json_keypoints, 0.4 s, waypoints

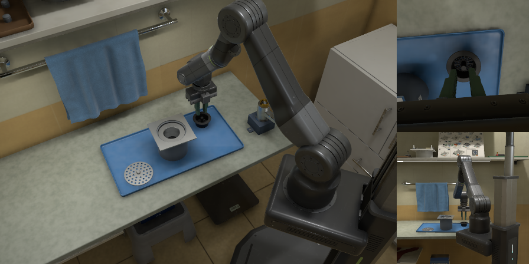R 523 -252 857, 0 0 -100, -67 -75 0, 21. Camera 139 747 1928, 25 -62 -75, -93 -36 -1
{"arm": {"points": [522.9, -252.1, 977.4, 536.4, -236.7, 857.5, 509.3, -267.1, 857.4]}}

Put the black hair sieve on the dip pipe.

{"arm": {"points": [520.6, -251.6, 943.5, 534.1, -236.3, 823.6, 507.0, -266.6, 823.5]}}
